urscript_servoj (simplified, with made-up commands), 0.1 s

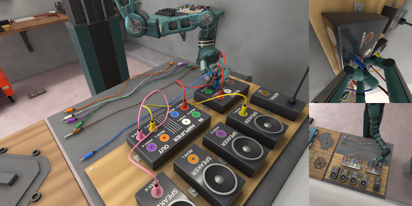R joints -39 12 87 -12 -94 67, 492 162 66, 69 -40 -60, 52 -30 80, 23, tips 0 29 106, 14 8 146, -13 7 146. Torso joints 747. Base. Camera 791 -368 436, -63 48 -61, 65 76 -8
servoj([-0.6790, 0.2137, 1.5135, -0.2159, -1.6420, 1.1762])
rq_move(215)
set_thumb([0.000, 0.029, 0.106])
set_index([0.014, 0.008, 0.146])
set_middle([-0.013, 0.007, 0.146])
set_torso([0.747])
set_base([0.000, 0.000, 0.0000])

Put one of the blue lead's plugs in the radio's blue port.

servoj([-0.6787, 0.2099, 1.5204, -0.2156, -1.6424, 1.1762])
rq_move(200)
set_thumb([0.000, 0.029, 0.104])
set_index([0.020, 0.011, 0.147])
set_middle([-0.018, 0.010, 0.148])
set_base([0.000, 0.000, -0.0003])
